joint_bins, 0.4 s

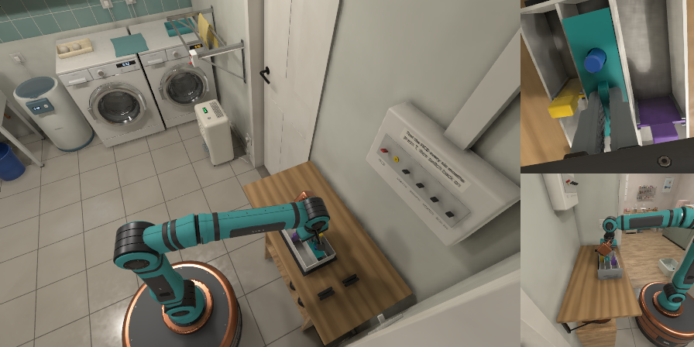R joints 32 -2 99 1 77 -103, 566 -315 70, 10 -4 -99, -94 33 -10, 7. Camera 119 -498 1066, 43 44 -79, 71 -71 -1

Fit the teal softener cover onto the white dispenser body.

126 136 120 124 147 130 0
